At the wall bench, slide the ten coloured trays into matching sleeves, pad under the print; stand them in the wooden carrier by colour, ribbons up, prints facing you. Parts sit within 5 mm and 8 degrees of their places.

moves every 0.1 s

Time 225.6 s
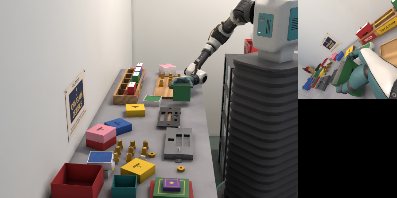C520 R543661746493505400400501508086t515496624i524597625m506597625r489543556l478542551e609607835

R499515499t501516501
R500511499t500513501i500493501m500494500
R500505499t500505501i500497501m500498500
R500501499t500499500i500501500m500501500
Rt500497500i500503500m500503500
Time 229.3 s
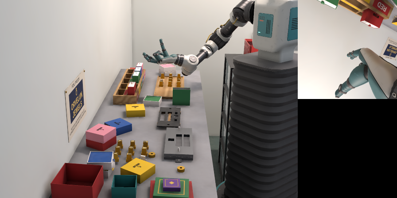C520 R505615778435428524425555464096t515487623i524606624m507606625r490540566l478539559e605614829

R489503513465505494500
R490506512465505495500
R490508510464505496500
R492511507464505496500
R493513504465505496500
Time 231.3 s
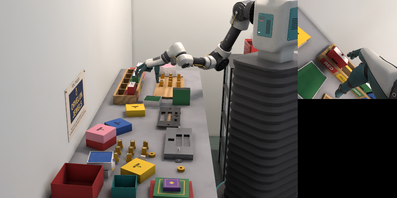C520 R498653757472595513404472497096t515487623i524606624m507606625r490540566l478539559e599637795

R506507455467508489500
R507506455468508489500
R507506458471507489500
R506506467478505491500
R505507477486503494500
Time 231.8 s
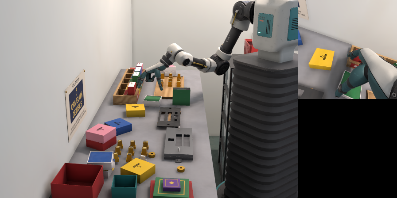C520 R502657734489593465402496520096t515487623i524606624m507606625r490540566l478539559e598640785

R503504488493502497500
hold
hold
hold
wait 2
R502499500
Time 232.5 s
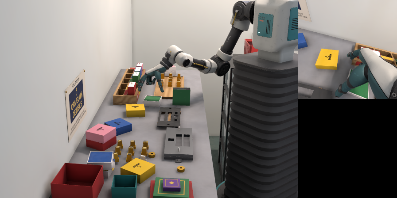C520 R503659731490591459402500522096t515487623i524606624m507606625r490540566l478539559e598641783

R502499501
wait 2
R501498499
hold
B498498500
B493492500
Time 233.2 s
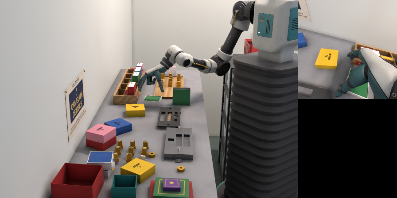C520 R503659731490591459402499522096t515487623i524606624m507606625r490540566l478539559e599641784

B485485500
B479478499
B476475499
B477476499
B481480499
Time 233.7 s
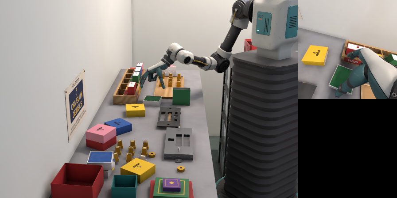C520 R505659748490591459402500522096t515487623i524606624m507606625r490540566l478539559e601641800

B487487500
hold
hold
hold
hold
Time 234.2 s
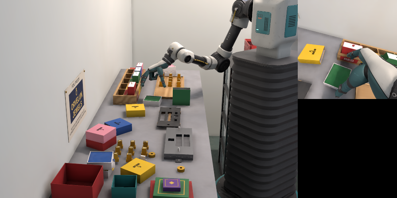C520 R506659750490591459402499522096t515487623i524606624m507606625r490540566l478539559e602641803

hold
hold
hold
hold
hold
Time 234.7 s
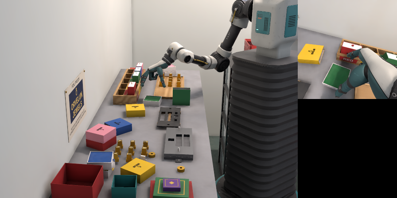C520 R506659751490591459402499522096t515487623i524606624m507606625r490540566l478539559e602641804

hold
R501500500
R501506501
R501515502500499500500
R502524502
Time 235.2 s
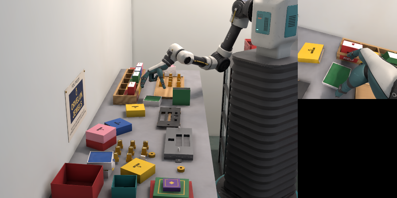C520 R506662751491591459402499521096t515487623i524606624m507606625r490540566l478539559e603641804

R502530502500499500500
R502527501
R501521500
R501516500500500500500
R501513500
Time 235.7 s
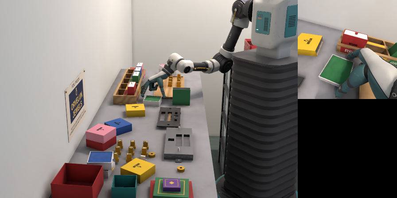C520 R506675752491591459402500520096t515487623i524606624m507606625r490540566l478539559e607642803

R501508500
hold
hold
Rt500509502i500495501m500494500
R500498499t500514502i500488501m500488500
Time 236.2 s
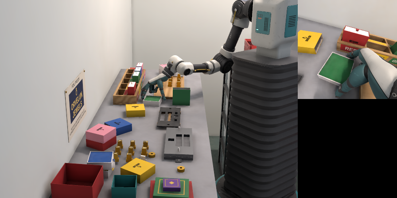C520 R506677752491591459402500520096t515489623i524604625m507605625r490540566l478539559e607643803

Rt500507501i500488500m500488500
Rt500500501i500498500m500495500
Rt501502502m500499500
Rt500510503i500499501m500499500r500500498l501500498
Rt500514502i499494501m500495500r500500497
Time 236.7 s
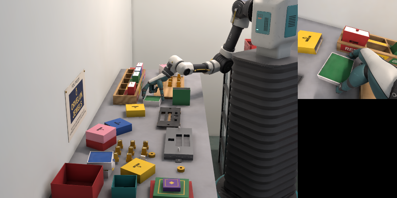C520 R506677752491591459402500520086t515496625i524597625m507597625r490540565l478539559e607643803

Rl501500497
Rt500510501i500492501m500492500r500500497
Ri500491501m500491500r500500497l501500498
Rl500500498
Rt500511501r500500497l500500498
hold
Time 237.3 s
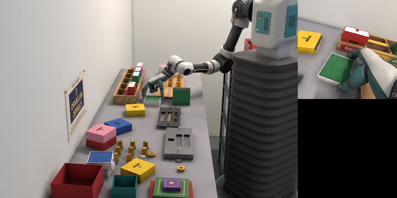C520 R506677752491591459402500520081t515499625i524594626m507595625r490540560l479540554e607643803

Ri500494501m500494500r500501497l500501498
R501494499
R501485499
R501475499500498500500r500501499l500501498
R502468499502496500500
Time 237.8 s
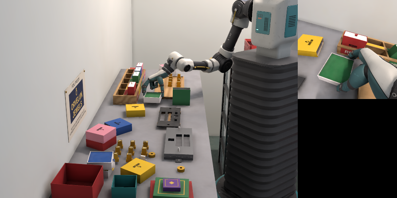C520 R506670752492591459402500519081t515499625i524594626m507595625r490541557l478541552e606642804

R505463498505490500500
R508456496509481499500r499501499
R511455494511473499500
R513461493512469500500
R514470493512467502500
